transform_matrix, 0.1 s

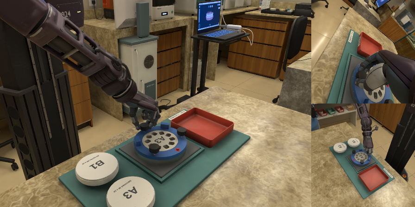R 444 -153 66, -1 -1 -100, 68 73 -1, 17, tips 13 24 104, 20 52 105, 6 56 105, -8 35 48, -18 35 43. Base. Camera 699 -678 427, -34 82 -45, 92 39 0
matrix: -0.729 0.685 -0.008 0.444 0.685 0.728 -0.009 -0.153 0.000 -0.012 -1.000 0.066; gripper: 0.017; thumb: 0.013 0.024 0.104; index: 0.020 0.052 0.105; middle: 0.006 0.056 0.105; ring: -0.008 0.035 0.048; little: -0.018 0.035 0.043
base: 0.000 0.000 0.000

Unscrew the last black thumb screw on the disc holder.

matrix: -0.722 0.692 -0.007 0.447 0.692 0.722 -0.010 -0.155 -0.002 -0.012 -1.000 0.067; gripper: 0.003; thumb: 0.012 0.027 0.104; index: 0.020 0.051 0.105; middle: 0.005 0.054 0.105; ring: -0.008 0.034 0.048
